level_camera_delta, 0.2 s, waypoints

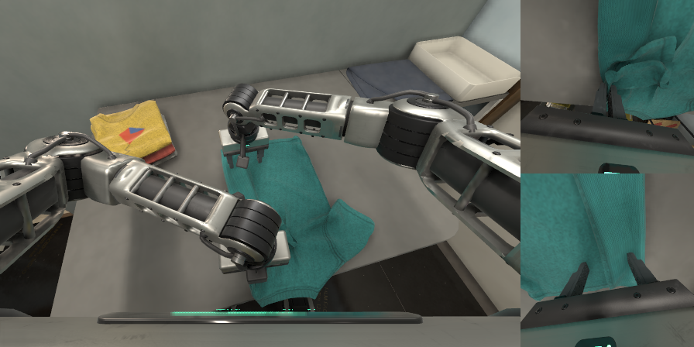R -42 481 365, -3 99 10, -97 -1 -24, 70. L -10 469 92, 0 100 0, 99 0 14, 5. Base. Head 0 56. Camera 1278, 0 83 56, 100 0 0

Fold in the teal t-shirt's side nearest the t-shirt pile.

R501502502500500500500 L500501500500500500495 E500499
